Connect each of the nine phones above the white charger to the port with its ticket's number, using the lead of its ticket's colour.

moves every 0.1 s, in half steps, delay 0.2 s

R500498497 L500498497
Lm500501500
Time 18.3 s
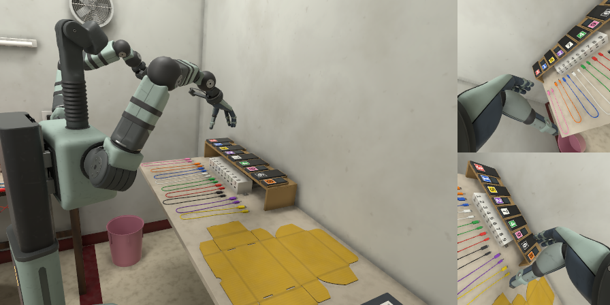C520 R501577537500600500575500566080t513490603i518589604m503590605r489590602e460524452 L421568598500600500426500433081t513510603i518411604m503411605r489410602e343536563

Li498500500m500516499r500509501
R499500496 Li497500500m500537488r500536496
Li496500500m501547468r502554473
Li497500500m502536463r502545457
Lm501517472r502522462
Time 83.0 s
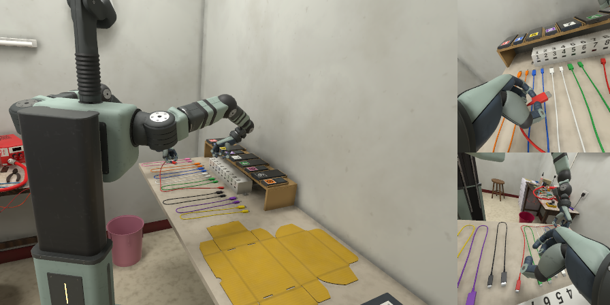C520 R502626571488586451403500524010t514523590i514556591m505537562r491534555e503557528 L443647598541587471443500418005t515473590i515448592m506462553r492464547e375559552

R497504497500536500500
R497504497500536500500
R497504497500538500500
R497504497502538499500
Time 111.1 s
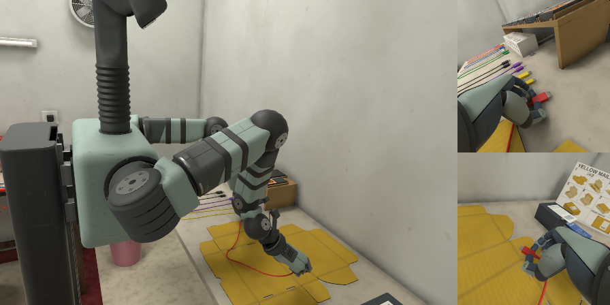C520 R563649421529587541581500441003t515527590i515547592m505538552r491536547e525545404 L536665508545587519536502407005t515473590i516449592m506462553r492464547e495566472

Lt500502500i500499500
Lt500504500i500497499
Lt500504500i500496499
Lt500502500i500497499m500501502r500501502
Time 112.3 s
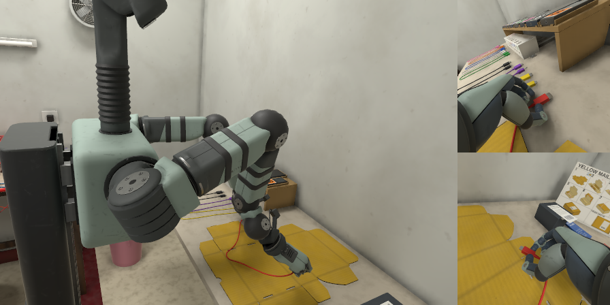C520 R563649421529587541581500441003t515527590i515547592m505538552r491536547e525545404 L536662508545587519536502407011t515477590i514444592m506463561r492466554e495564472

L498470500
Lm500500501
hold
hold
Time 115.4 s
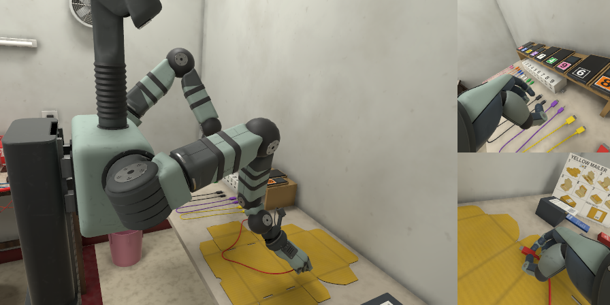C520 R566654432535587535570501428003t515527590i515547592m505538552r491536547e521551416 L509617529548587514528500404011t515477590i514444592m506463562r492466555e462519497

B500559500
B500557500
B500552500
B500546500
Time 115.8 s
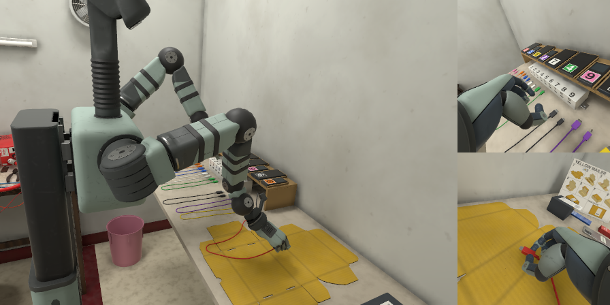C520 R554654455535587535570501428003t515527590i515547592m505538552r491536547e510551439 L498617552548587514528500404011t515477590i514444592m506463562r492466555e451519519

L501496494 B499538500
B499528500
B500517500
hold
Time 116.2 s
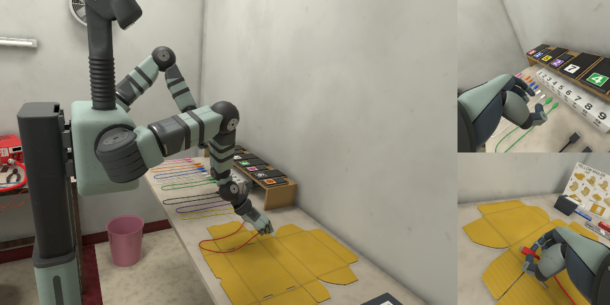C520 R546654473535587535570500428003t515527590i515547592m505538552r491536547e501551457 L489617569548587513528499404011t515477590i514444592m506463562r492466555e442519538

hold
hold
hold
hold
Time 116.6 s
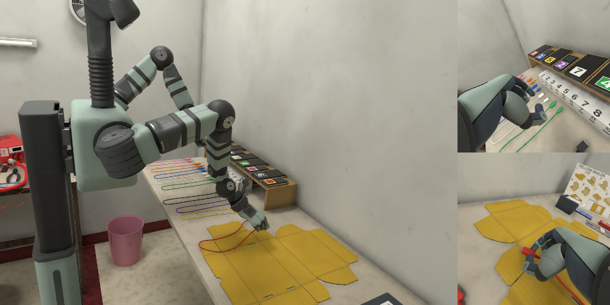C520 R543654478535587535570501428003t515527590i515547592m505538552r491536547e499551461 L486617574548587514528500404011t515477590i514444592m506463562r492466555e440519541

hold
hold
hold
hold
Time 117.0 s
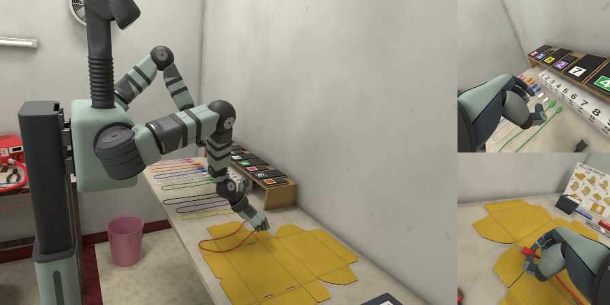C520 R543654478535587535570501428003t515527590i515547592m505538552r491536547e499551461 L486617574548587514528500404011t515477590i514444592m506463562r492466555e440519542

hold
hold
hold
hold
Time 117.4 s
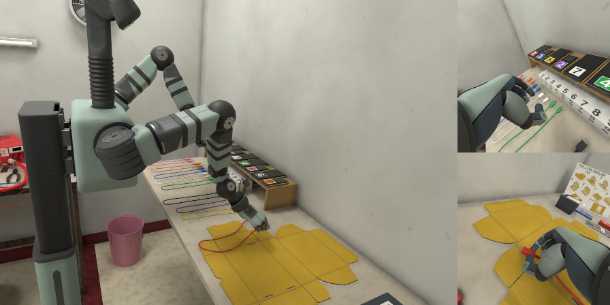C520 R543654477535587535570501428003t515527590i515547592m505538552r491536547e499551461 L487617574548587514528500404011t515477590i514444592m506463562r492466555e440519542

hold
R503510505498508498500
R510522512496518497500
R512530521496524497500
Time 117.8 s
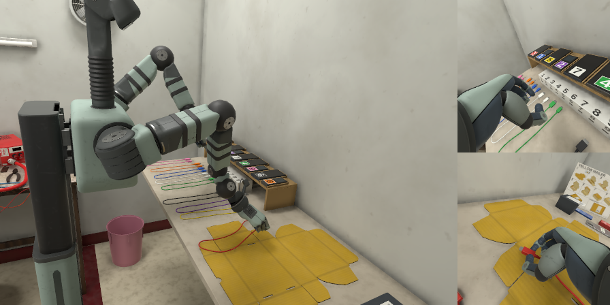C520 R543654478536587535569500428003t515527590i515547592m505538552r491536547e499551461 L486617574548587514528500404011t515477590i514444592m506463562r492466555e440519542

R512532521497524495500e493566523
R507528514498516498500e500556510
R504520503e507536497
R502510498
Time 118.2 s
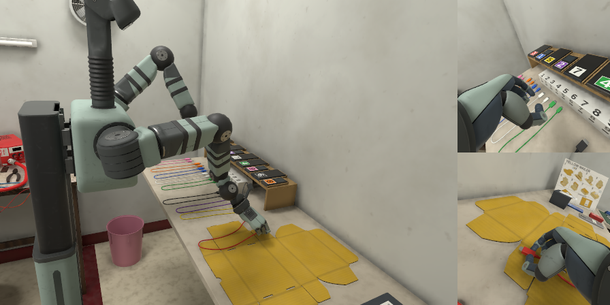C520 R546660481542587527558497418003t515527590i515547592m505538552r491536547e497562466 L487617574548587514528500404011t515477590i514444592m506463562r492466555e440519542

hold
hold
hold
Rt502506498
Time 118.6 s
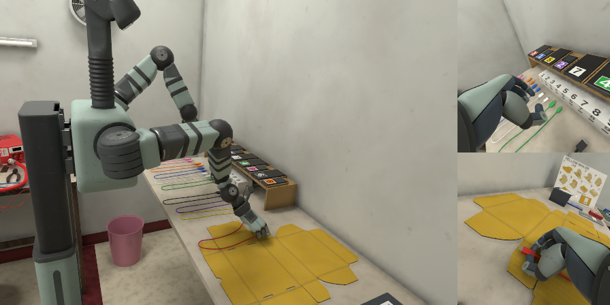C520 R547663482543587525555497417003t515527590i515547592m505538552r491536547e498567466 L486617574548587514528500404011t515477590i514444592m506463562r492466555e440519542

R498500498
R498502498
R498504498
hold
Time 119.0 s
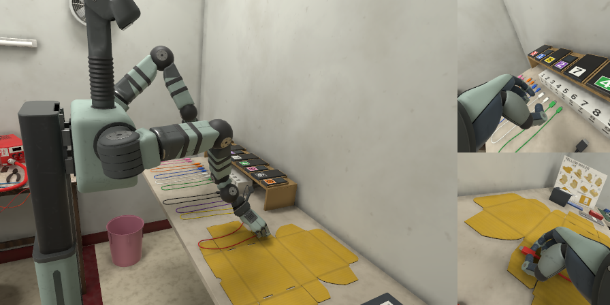C520 R547663482543587525555497417003t515527590i515547592m505538552r491536547e498567466 L487617574548587514528500404011t515477590i514444592m506463562r492466555e440519542

R498502498
R498504498
R498504500
R498504500
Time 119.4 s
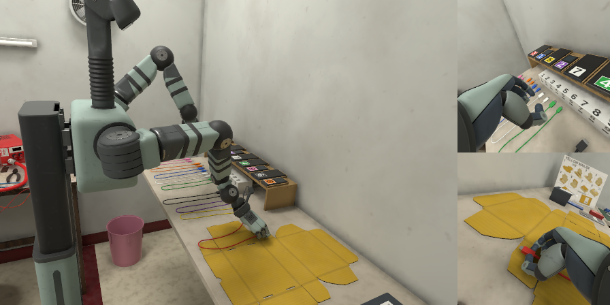C520 R547664482543587526555497417003t516527591i515547592m505538552r491536547e498567466 L486617574548587514528500404011t515477590i514444592m506463562r492466555e440519542

R496504497
R498498498t500507497i501493496
Rt500508497i502492496
hold
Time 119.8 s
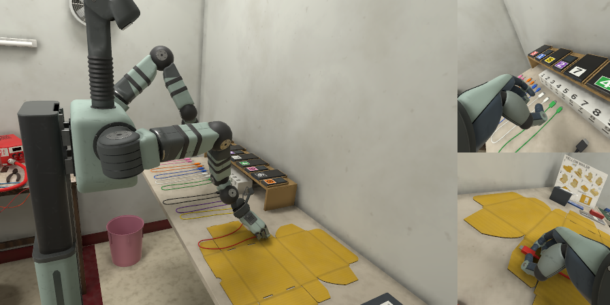C520 R547665482543587526555497417003t516527590i515547592m505538552r491536547e498568466 L486617574548587514528500404011t515477590i514444592m506463562r492466555e440519542

hold
hold
hold
R498496498t500505497i499494496
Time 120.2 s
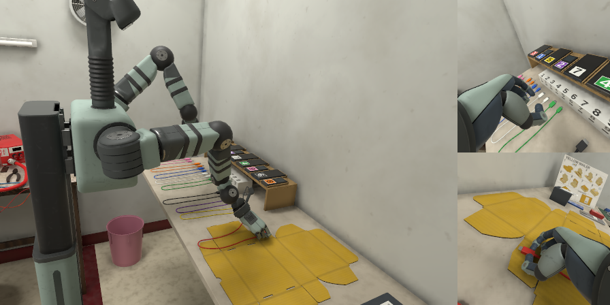C520 R547665482543587526555497417002t516527590i517547592m505538552r491536547e498568466 L486617574548587514528500404011t515477590i514444592m506463562r492466555e440519542

Rt500504498i499495497
Rt500501499i500498499
Rt501500500i501500500
Ri501501500
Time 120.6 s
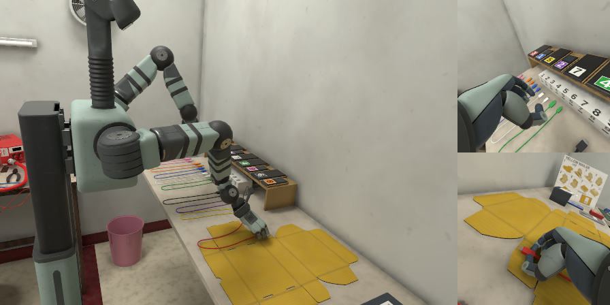C520 R547664482543587526555497417003t515526590i515547592m505538552r491536547e498568466 L487617574548587514528500404011t515477590i514444592m506463562r492466555e440519542

Rt500499500i501501500
Ri501501500
Rt500497500i501503500
Rt500496500i501505500
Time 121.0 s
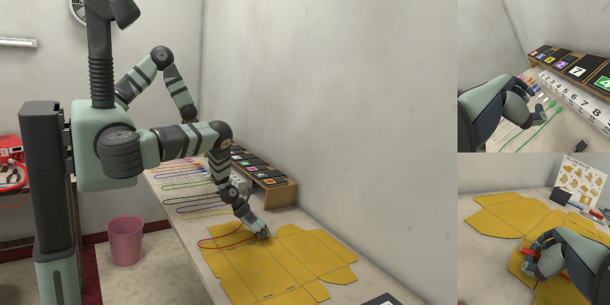C520 R547664482543587526555497417005t516526591i517548592m505538552r491536547e498568466 L486617574548587514528500404011t515477590i514444592m506463562r492466555e440519542

Rt500497500i500503500
Rt499500500i499504500m500499504r500499504
R498496500t499502500m500500506r500498505
R498494500i498502499m500501506r500498507
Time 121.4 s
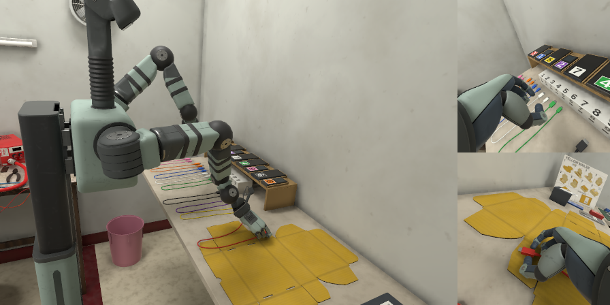C520 R547664482543587526555497417010t515522590i517553592m505537552r491536547e498568466 L487617574548587514528500404011t515477590i514444592m506463562r492466555e440519542

R498490498t500502500i498500499m500500505
R498482498m500499504r500500503
R498472498m500499503r500500502
R498462498m500500502
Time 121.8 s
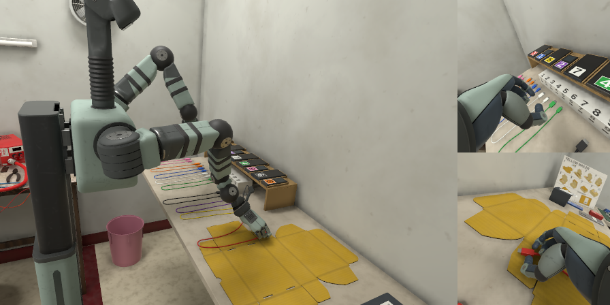C520 R547663482543587525555497417009t515524591i515555591m505537559r491534554e498567466 L487617574548587514528500404011t515477590i514444592m506463562r492466555e440519542

R498456500
R498470500
hold
hold
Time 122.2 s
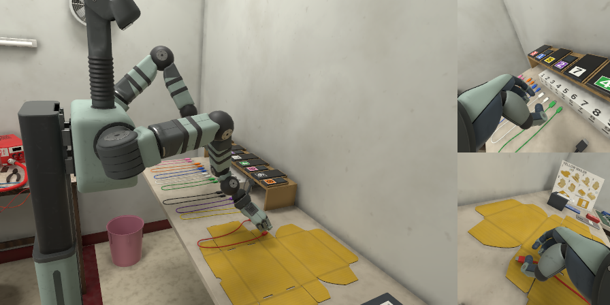C520 R547655482543587526555497417008t515525591i515554591m505537562r491534555e498560465 L486617574548587514528500404011t515477590i514444592m506463562r492466555e440519542

hold
hold
R498482498t499498500i499502500 L512498490500502500500
R498464498t499496500i499504500 L528498483500504500500
R502444492500502500500 L546498474500508500500
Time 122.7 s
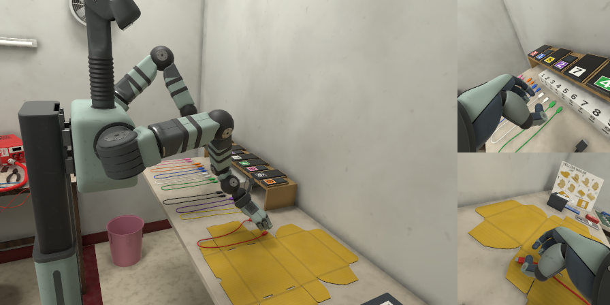C520 R547654482543587525555497417008t515525591i515554591m505537562r491534555e498559465 L487617574548587514528500404011t515477590i514444592m506463562r492466555e440519542

R509430485500504500500 L562498467500510500500
R522426470500504500500 L575498462500512500500
R536426454502506500500 L582498457500514500500
R546432442502508500500 L586498456502514498500
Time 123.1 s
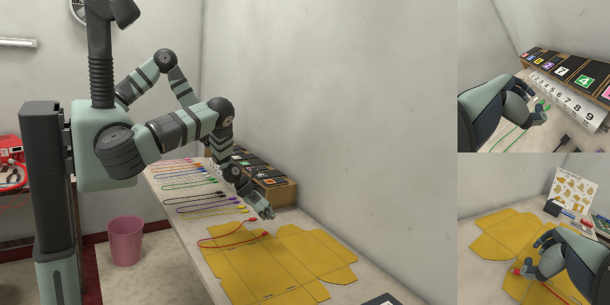C520 R548641480543587525554497416014t514521591i514558591m505537562r491534555e498549462 L499617568549587510522499402011t515477590i514444592m506463562r492466555e444521538

R549440436502508500500 L584498456502512498500
R550444434502506500500 L575498460500512500500
R549444438502506500500 L563498468500510500500
R544448443502506500500 L550498475500508498500
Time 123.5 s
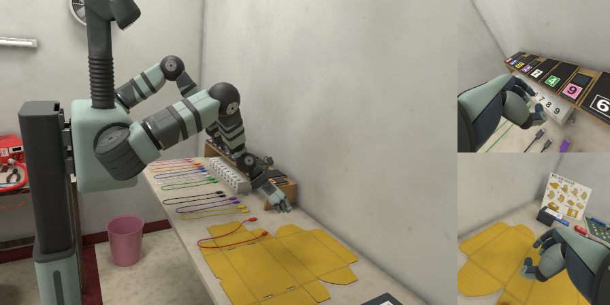C520 R559627467545586524549498413014t514521591i514558591m505537562r491534555e500537449 L518617559550587506512500401011t515477590i514444592m506463562r492466555e451526531

R536456452500506500500 L536498481500506498500
R528466461500504500500 L518498489500504500500
R522474472500504500500
R511484486
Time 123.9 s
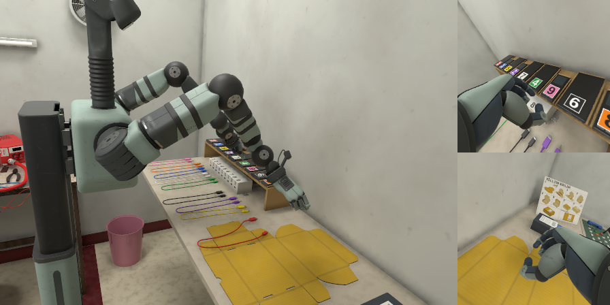C520 R569617455545586522546499411014t514521591i514558591m505537562r491534555e501530438 L528616554550587504506501400011t515477590i514444592m506463562r492466555e456531526

hold
hold
hold
hold
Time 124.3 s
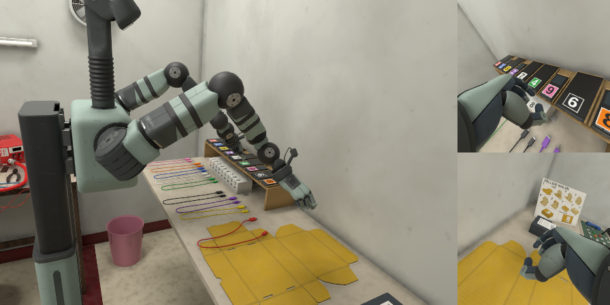C520 R572614452545586522544499410014t514521591i514558591m505537562r491534555e501529435 L528617554550587503506500400011t515477590i514444592m506463562r492466555e456531525

hold
L496498501
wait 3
B501498503
B502494514
R498498502 B504488529
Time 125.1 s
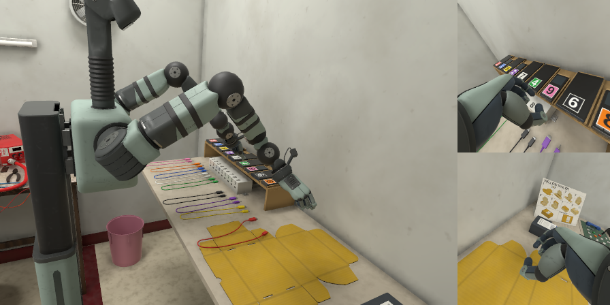C520 R572614452545586522544499410014t514521591i514558591m505537562r491534555e501529435 L528616554550587503506500400011t515477590i514444592m506463562r492466555e456531526

B507481543
B509476554
B511472562
B512470568
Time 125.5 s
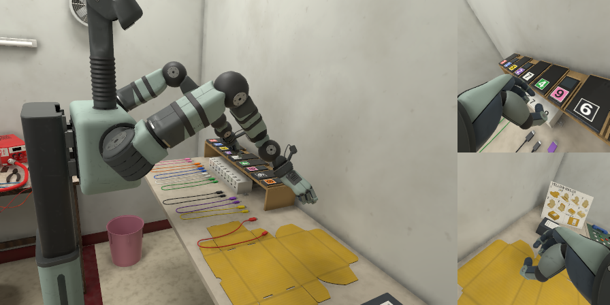C520 R574614460544586524550499413014t514521591i514558591m505537562r491534555e506529440 L525616559550587506512500401011t515477590i514444592m506463562r492466555e454531526

B512469571
B512469571
B511471567
B510475559
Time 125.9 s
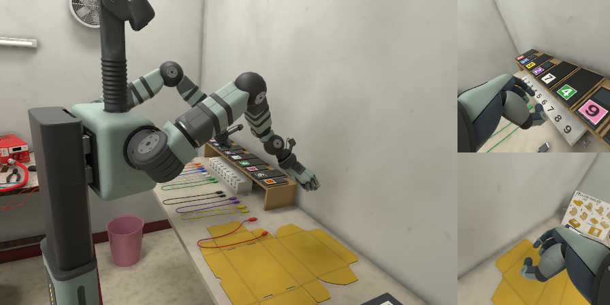C520 R581615485538587533566499425014t514521591i514558591m505537562r491534555e518529452 L513617572547587516531500405011t515477590i514444592m506463562r492466555e450531526

B508479549
R496496499 L494498501 B506484537
B504490523
hold
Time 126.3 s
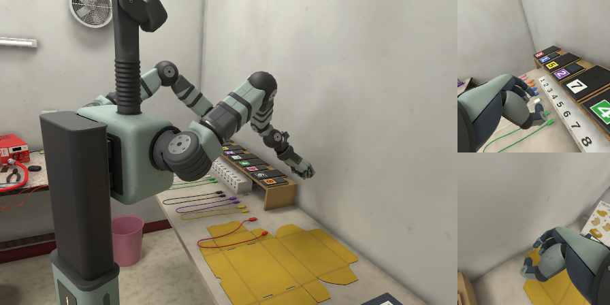C520 R582615513531587540580499440014t514521591i514558591m505537562r491534555e527529465 L498617584543587525551500414011t515477590i514444592m506463562r492466555e446531526

hold
hold
hold
hold
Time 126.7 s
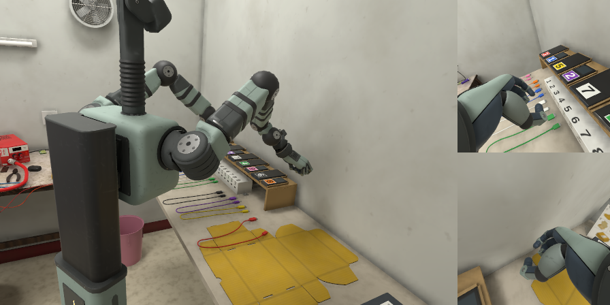C520 R582614518529586541582499443014t514521591i514558591m505537562r491534555e528529469 L494616586542587527554500416011t515477590i514444592m506463562r492466555e445531526

L498502499
L498514499
L496532499
L496552499
